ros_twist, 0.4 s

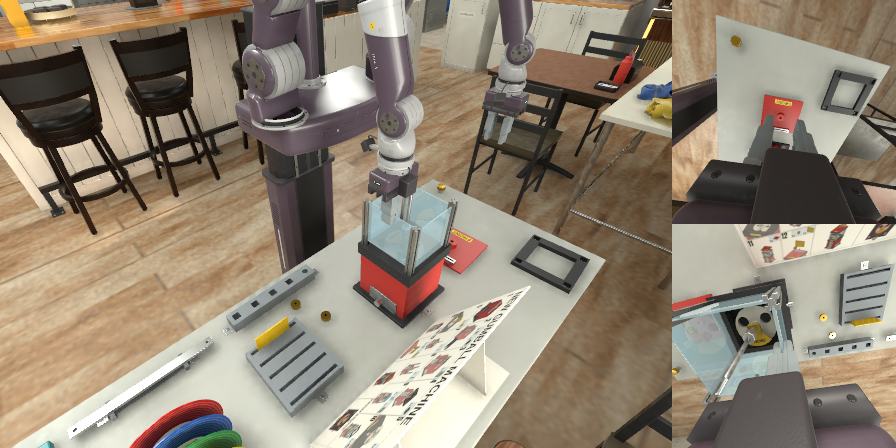R 362 -142 298, 0 0 -100, -1 -100 0, 2. L 354 313 321, 0 0 -100, 100 5 0, 30. Base. Camera 721 -618 772, -57 51 -64, 68 73 -2

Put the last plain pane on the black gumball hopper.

right_twist: {linear: {x: 0.001, y: 0.000, z: -0.033}, angular: {x: 0.00, y: 0.00, z: 0.00}}
right_gripper: {position: 0.000}
left_twist: {linear: {x: 0.000, y: 0.000, z: 0.000}, angular: {x: 0.00, y: 0.00, z: 0.00}}
left_gripper: {position: 0.030}
cmd_vel: {linear: {x: 0.000, y: 0.000}, angular: {z: 0.000}}
